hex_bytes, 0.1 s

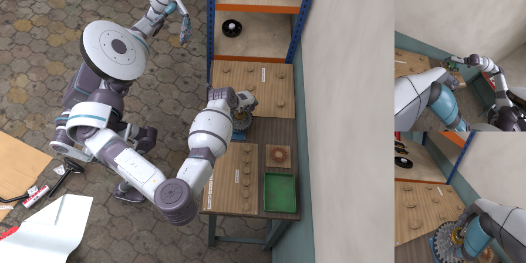R 156 1385 845, 0 100 -1, 85 1 52, 50, tips 21 23 153, 34 93 155, 9 93 154. L -149 1190 1128, -52 32 -80, -86 -19 48, 119, tips 21 14 152, 30 -130 154, 6 -130 154. Base. Camera 2341, -2 88 48, 100 2 0

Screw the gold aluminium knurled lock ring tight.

8037F57FD7FC7FC667939800800800800800800800800800800800800800800800000800800800800800800800800800800800800
